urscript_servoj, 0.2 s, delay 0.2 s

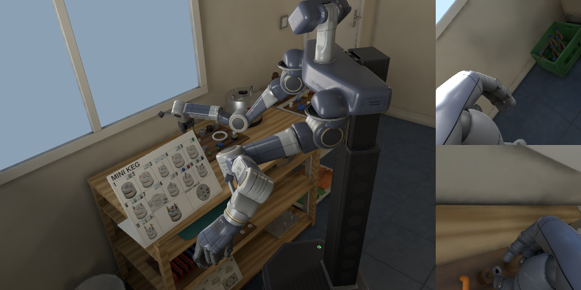R joints 16 53 9 40 -46 -82 76, 586 -504 77, -1 -6 -100, -9 -99 6, 11, tips 15 28 125, 15 64 125, 7 44 74, -10 40 66, -22 39 59. L joints 3 73 69 97 -38 -99 -65, 445 502 257, 0 0 -100, -95 -33 0, 45, tips 15 -17 124, 24 -76 126, 7 -77 125, -10 -40 66, -21 -39 60. Torso joints 602. Base. Camera 406 1125 979, 1 -85 -52, -100 4 -8
servoj([0.2720, 0.9268, 0.1503, 0.6936, -0.7964, -1.4230, 1.3269]) # right
rq_move(227) # right
set_thumb([0.015, 0.028, 0.125]) # right
set_index([0.015, 0.064, 0.125]) # right
set_middle([0.007, 0.044, 0.074]) # right
set_ring([-0.010, 0.040, 0.066]) # right
set_little([-0.022, 0.039, 0.059]) # right
servoj([0.0491, 1.2746, 1.2053, 1.6922, -0.6708, -1.7227, -1.1281]) # left
rq_move(137) # left
set_thumb([0.015, -0.017, 0.124]) # left
set_index([0.024, -0.076, 0.126]) # left
set_middle([0.007, -0.077, 0.125]) # left
set_ring([-0.010, -0.040, 0.066]) # left
set_little([-0.021, -0.039, 0.060]) # left
set_torso([0.602])
set_base([0.000, 0.000, 0.0000])

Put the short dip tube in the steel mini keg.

servoj([0.2784, 0.9210, 0.1459, 0.6224, -0.8015, -1.3669, 1.3792]) # right
set_thumb([0.015, 0.029, 0.125]) # right
set_index([0.015, 0.065, 0.126]) # right
set_middle([0.006, 0.044, 0.074]) # right
set_little([-0.021, 0.039, 0.059]) # right
set_ring([-0.010, -0.041, 0.065]) # left
set_little([-0.021, -0.040, 0.060]) # left
set_base([0.000, 0.000, 0.0001])
